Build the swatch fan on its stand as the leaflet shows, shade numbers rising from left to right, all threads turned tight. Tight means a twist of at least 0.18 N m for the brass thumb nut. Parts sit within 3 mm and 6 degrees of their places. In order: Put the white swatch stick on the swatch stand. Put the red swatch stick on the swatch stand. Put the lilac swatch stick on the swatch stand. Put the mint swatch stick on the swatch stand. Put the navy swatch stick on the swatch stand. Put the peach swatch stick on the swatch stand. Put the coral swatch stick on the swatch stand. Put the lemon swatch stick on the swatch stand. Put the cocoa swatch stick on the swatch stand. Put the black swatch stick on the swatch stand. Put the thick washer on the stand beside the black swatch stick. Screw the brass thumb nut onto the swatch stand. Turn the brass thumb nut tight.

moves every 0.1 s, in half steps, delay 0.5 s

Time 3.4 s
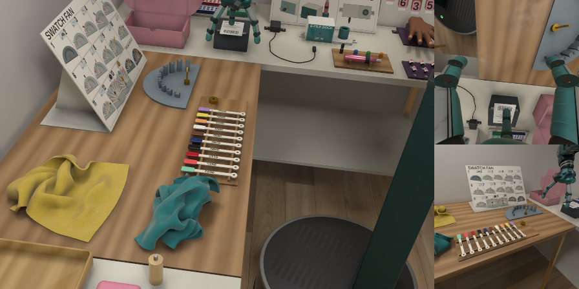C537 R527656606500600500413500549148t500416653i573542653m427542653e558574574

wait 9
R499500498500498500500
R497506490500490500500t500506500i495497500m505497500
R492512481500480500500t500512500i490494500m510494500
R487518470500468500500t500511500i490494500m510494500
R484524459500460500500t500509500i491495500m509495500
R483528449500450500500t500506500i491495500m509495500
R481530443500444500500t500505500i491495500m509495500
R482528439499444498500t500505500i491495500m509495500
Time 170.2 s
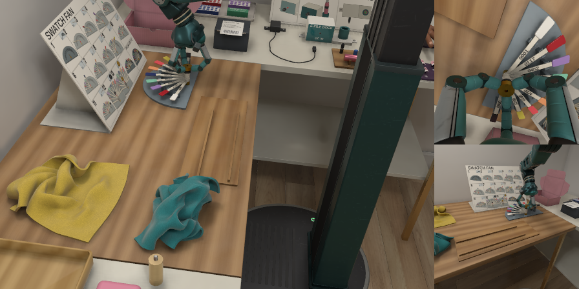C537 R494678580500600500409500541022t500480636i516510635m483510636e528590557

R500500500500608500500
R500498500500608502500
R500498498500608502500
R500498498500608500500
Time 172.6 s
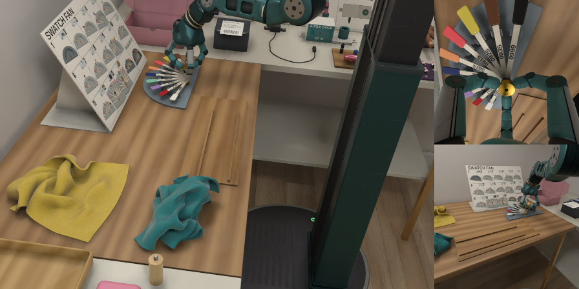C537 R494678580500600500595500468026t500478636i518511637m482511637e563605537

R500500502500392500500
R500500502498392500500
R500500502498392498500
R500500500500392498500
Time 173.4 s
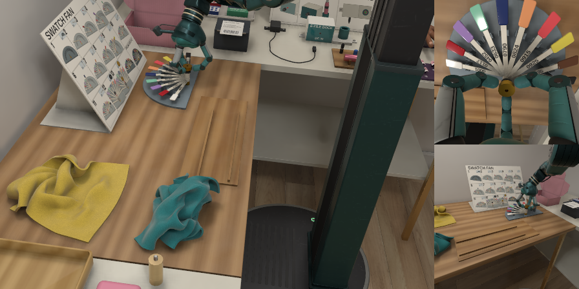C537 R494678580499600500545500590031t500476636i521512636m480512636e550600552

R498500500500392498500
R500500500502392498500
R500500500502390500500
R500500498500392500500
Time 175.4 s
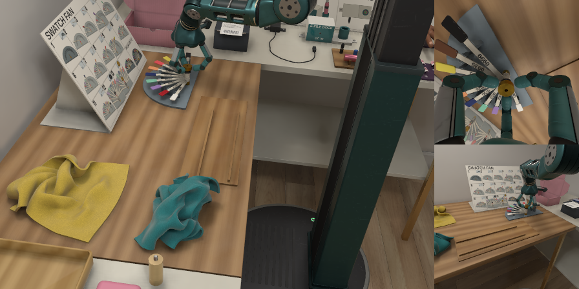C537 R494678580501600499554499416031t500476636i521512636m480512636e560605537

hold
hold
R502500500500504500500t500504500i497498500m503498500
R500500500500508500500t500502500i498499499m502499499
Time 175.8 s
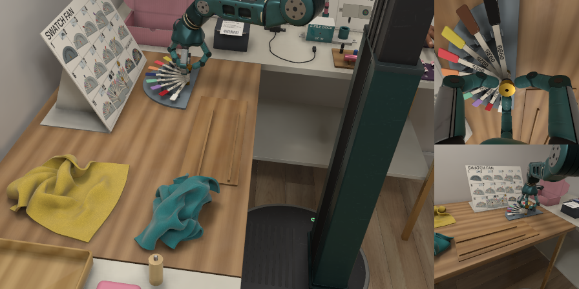C537 R493678580500600500579500438031t500476636i521512636m480512636e563605537

R500500498500514500500t500506497i492496495m508495495
R500500500500522500500t500500501i499500500m501500500
R500500500500536500500t500504498i494496497m507496497
R500500500500554500500t500509495i488493493m513493492
R500500500500576498500t500513491i484490488m517490487
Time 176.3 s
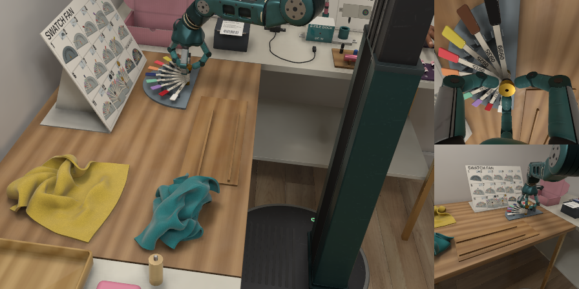C537 R494678580500600500578500438029t500477636i520512636m480512636e563605537

R500500500500594498500t500511494i487492491m514492490
R498500500500606500500t500509494i489493492m512493491
R498498500500608500500t500508496i490494494m511493493
R498498500500608500500t500507496i491495494m510494494
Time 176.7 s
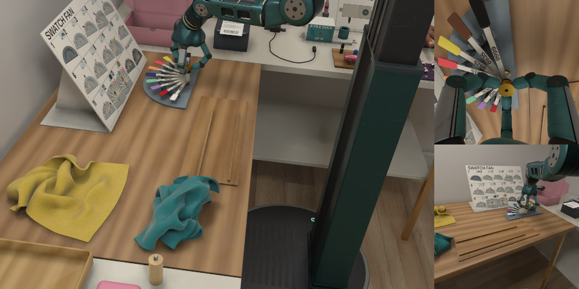C537 R494678580500600500566500425025t500479636i518510635m482510636e562605537

R498500500500610500500t500506497i492495495m509495495
R498500500500610500500t500505497m508495495
R500500500498610498500i493496496m507495495
R500500500498610500500t500504497i494496496
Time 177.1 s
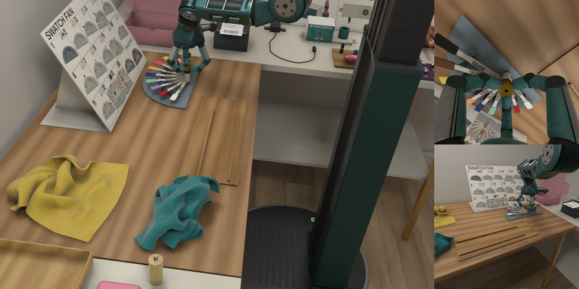C537 R494678580500600499496499400022t500480635i516509634m483510635e551603540

R500500500498610500500m507496495
R500500500498608500500m506496496
R500500500498608500500t500506497i493496496m507495495
R500500500498610500500
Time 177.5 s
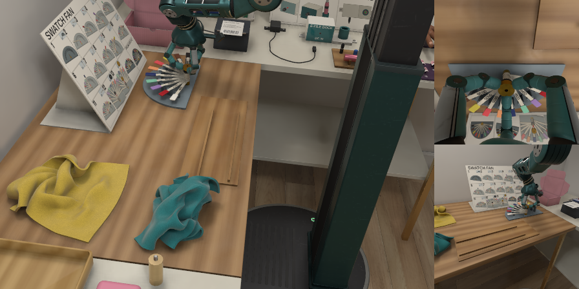C537 R494678580499600501431500427022t500480635i517510635m483510635e540599544

R500500500498610502500i492495495m509494494
R500500500498608502500m509494494
R500500500498608502500m508494494
R500500500500608500500m508494495
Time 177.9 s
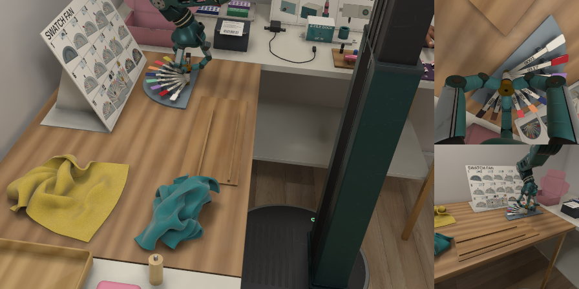C537 R494678580500600501400500501023t500480635i517510635m483510635e530592553

R500500500500608500500
R500500500500610500500
R500500500500608502500
R500500500500608502500i493495496m508494495
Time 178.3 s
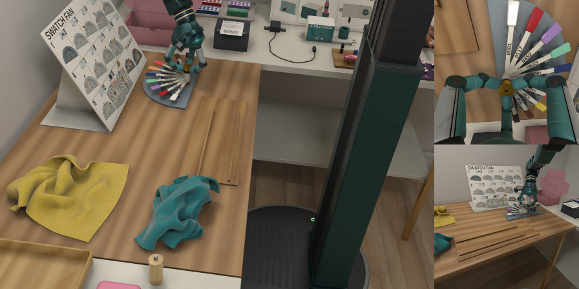C537 R494678580500600500433500574022t500480635i516510635m483510635e530590560

R500500498500608500500
R500502498500608500500
R500502498502608500500
R500500498502610500500t500505497i494496496m507494495
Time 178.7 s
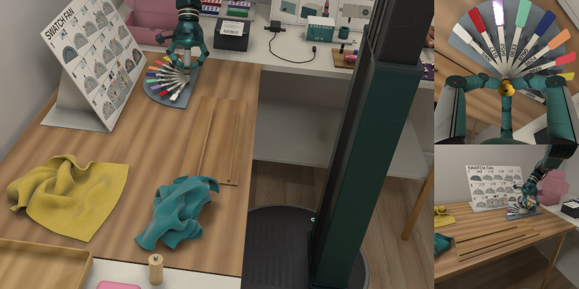C537 R494678580501600500508500600022t500480635i516509635m483510635e541596558

R500500498502608500500i494496496m507495495
R500502498502596500500i494496496m507495495
R500502498502584500500i493495496m507495495
R500500500502572500500
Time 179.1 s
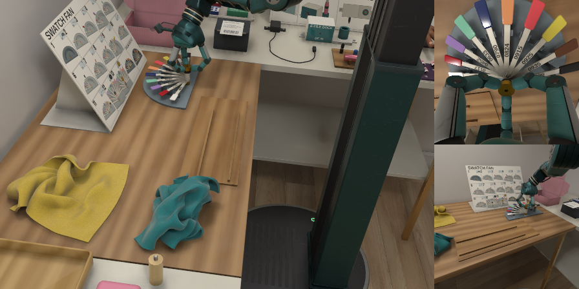C537 R494678580501600499578500562022t500480635i517510635m483510635e553602548

R500500500502542500500i493495495m507494495
hold
hold
Ri493495496m507495496
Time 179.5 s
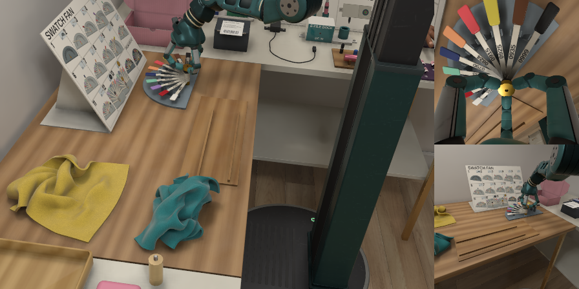C537 R494678580500600499598500480023t500480635i517510635m483510635e563605538

R500500500500496498500t500502499i497498498m503497498
R500500500500492500500t500499500i500500501m501500500
R500500500500486500500i501500500m499500500
R500500500500480500500t500498500i501501500m499501500
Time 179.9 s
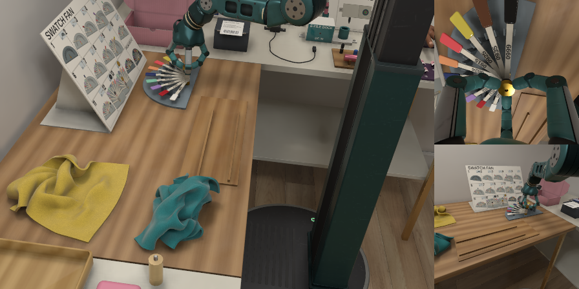C537 R494678580499600500590501455022t500480635i517510635m483510635e563605537

R500502500500464500500t500498500i502501500m498501500
R500502500500446498500
R500500500500424498500i501500500
R500500502500404500500t500499500m499501500
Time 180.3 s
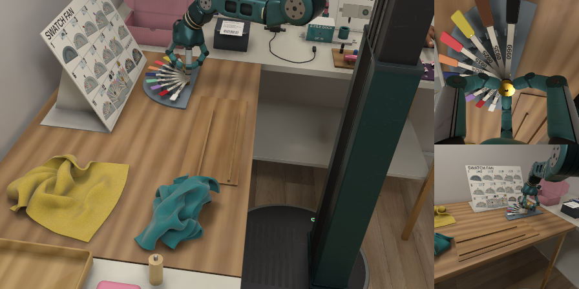C537 R494678580499600500591500459024t500479636i518510636m483510636e563605537

R500500502500396500500
R498500502498392500500i501500500
R498500502498390500500t500499501
R500500502500392500500m499500501
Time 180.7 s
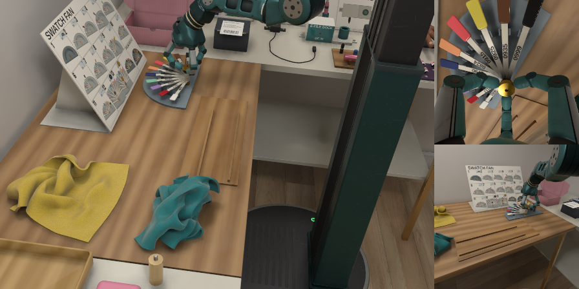C537 R494678580501600500600499491028t500477636i520511636m481511636e561605540

R502500502500390500500
R500500500498390498500
R500498500500390498500i501500501
R500500500500392498500
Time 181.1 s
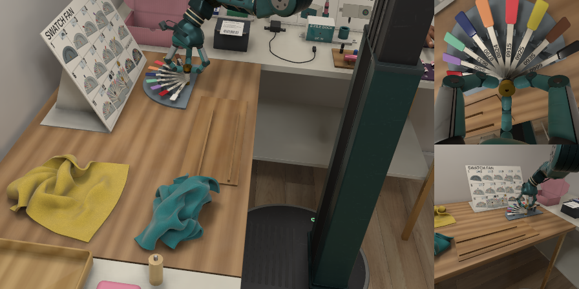C537 R494678580500600500583500556030t500476635i520511636m480512636e555603547

R500500500500392498500
R500498500500392498500
R500498500502392498500
R500500500502392498500
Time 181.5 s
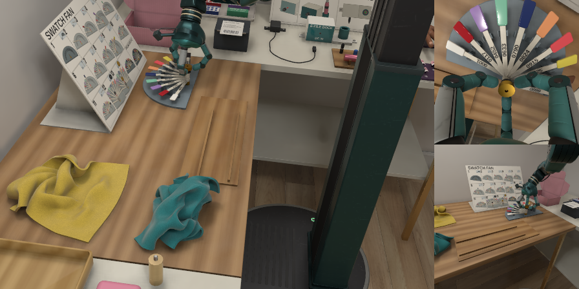C537 R494678580499600500515500599031t500476636i520512636m479512636e543597557

R500500498500392498500
R498500500500392500500
R500500500500390500500
R500500498502390500500
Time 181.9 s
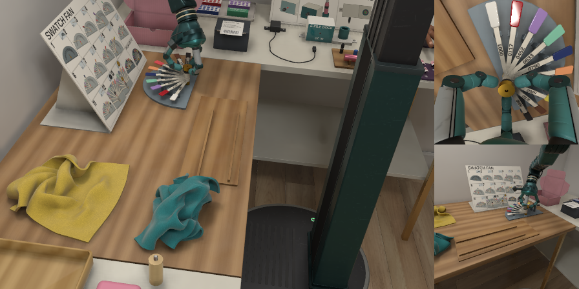C537 R494678580499600499438500579032t500475636i521512637m479512637e531591560

R500500498502392500500
R500500498502392500500
R500500498502392500500
R502500500500392502500
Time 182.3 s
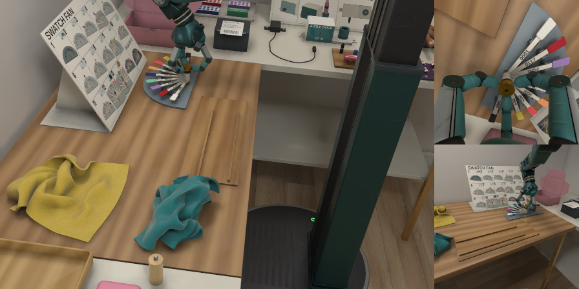C537 R494678580500600499400500498032t500475636i521512637m479512637e530593552

R502500500500392502500
R502500500500392502500
R500502498500392502500
R500502498500394502500
